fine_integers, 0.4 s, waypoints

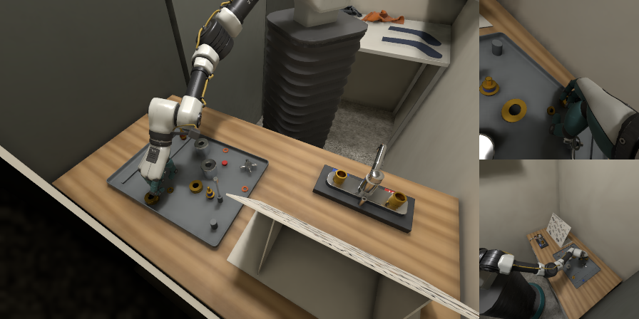R 371 -736 37, 0 0 -100, 72 -70 0, 19, tips 17 23 107, 17 71 108, 6 44 74, -10 40 66, -22 39 60. Base. Camera 808 -639 589, -61 20 -76, 36 93 -4
37103,-73570,3695,28913,12241,-36,1925,1676,2306,10653,1705,7094,10802,630,4369,7409,-984,4026,6594,-2166,3883,5952,0,0,0

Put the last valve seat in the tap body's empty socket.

37153,-73611,132,28935,12262,-13,1921,1679,2287,10653,1707,7099,10798,631,4370,7419,-988,4017,6592,-2143,3880,5952,-12,5,2
